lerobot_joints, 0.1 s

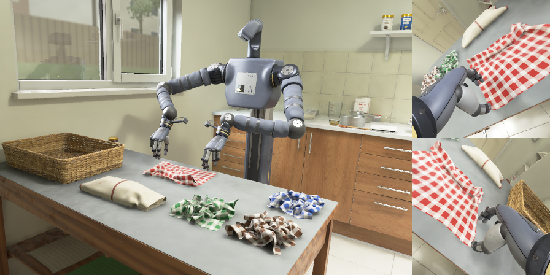R joints 59 54 -88 103 33 -48 59, 543 -224 49, 0 0 -100, 98 18 0, 56, tips 15 11 124, 24 82 126, 7 82 126, -10 40 66, -21 39 60. L joints 39 25 -65 102 13 -80 65, 526 63 51, 0 0 -100, -100 -1 0, 56, tips 15 -12 124, 24 -83 125, 6 -83 126, -10 -40 66, -21 -39 60. Torso joints 755. Base. Camera 1664 813 463, -81 -55 -21, -57 82 4
{"right_j1.pos": 58.7, "right_j2.pos": 53.9, "right_j3.pos": -87.7, "right_j4.pos": 103.0, "right_j5.pos": 33.3, "right_j6.pos": -47.7, "right_j7.pos": 59.1, "right_grip.pos": 58, "right_thumb_x.pos": 15.0, "right_thumb_y.pos": 11.0, "right_thumb_z.pos": 124.1, "right_index_x.pos": 23.8, "right_index_y.pos": 82.3, "right_index_z.pos": 125.5, "right_middle_x.pos": 6.5, "right_middle_y.pos": 81.9, "right_middle_z.pos": 125.5, "right_ring_x.pos": -9.7, "right_ring_y.pos": 40.0, "right_ring_z.pos": 66.4, "right_little_x.pos": -21.0, "right_little_y.pos": 39.2, "right_little_z.pos": 59.8, "left_j1.pos": 39.4, "left_j2.pos": 25.1, "left_j3.pos": -65.0, "left_j4.pos": 101.8, "left_j5.pos": 12.5, "left_j6.pos": -80.2, "left_j7.pos": 65.1, "left_grip.pos": 58, "left_thumb_x.pos": 14.6, "left_thumb_y.pos": -11.6, "left_thumb_z.pos": 124.2, "left_index_x.pos": 24.0, "left_index_y.pos": -82.7, "left_index_z.pos": 125.3, "left_middle_x.pos": 5.7, "left_middle_y.pos": -82.8, "left_middle_z.pos": 125.8, "left_ring_x.pos": -9.8, "left_ring_y.pos": -39.9, "left_ring_z.pos": 65.6, "left_little_x.pos": -21.4, "left_little_y.pos": -39.3, "left_little_z.pos": 59.6, "t1.pos": 755.0, "forward.pos": 0.0, "left.pos": 0.0, "turn_left.pos": 0.0}

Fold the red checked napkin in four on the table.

{"right_j1.pos": 59.1, "right_j2.pos": 53.2, "right_j3.pos": -88.8, "right_j4.pos": 101.2, "right_j5.pos": 35.3, "right_j6.pos": -45.1, "right_j7.pos": 55.0, "right_grip.pos": 58, "right_thumb_x.pos": 15.0, "right_thumb_y.pos": 11.0, "right_thumb_z.pos": 124.1, "right_index_x.pos": 23.3, "right_index_y.pos": 82.5, "right_index_z.pos": 125.4, "right_middle_x.pos": 6.5, "right_middle_y.pos": 81.2, "right_middle_z.pos": 124.7, "right_ring_x.pos": -10.4, "right_ring_y.pos": 40.7, "right_ring_z.pos": 65.6, "right_little_x.pos": -20.7, "right_little_y.pos": 39.2, "right_little_z.pos": 59.9, "left_j1.pos": 38.7, "left_j2.pos": 24.1, "left_j3.pos": -64.9, "left_j4.pos": 100.2, "left_j5.pos": 11.4, "left_j6.pos": -80.7, "left_j7.pos": 66.5, "left_grip.pos": 59, "left_thumb_x.pos": 14.7, "left_thumb_y.pos": -11.7, "left_thumb_z.pos": 124.3, "left_index_x.pos": 23.9, "left_index_y.pos": -82.7, "left_index_z.pos": 125.3, "left_middle_x.pos": 5.5, "left_middle_y.pos": -83.0, "left_middle_z.pos": 125.7, "left_ring_x.pos": -9.9, "left_ring_y.pos": -39.9, "left_ring_z.pos": 65.6, "left_little_x.pos": -21.1, "left_little_y.pos": -39.3, "left_little_z.pos": 59.8, "t1.pos": 754.9, "forward.pos": 0.0, "left.pos": 0.0, "turn_left.pos": 0.0}
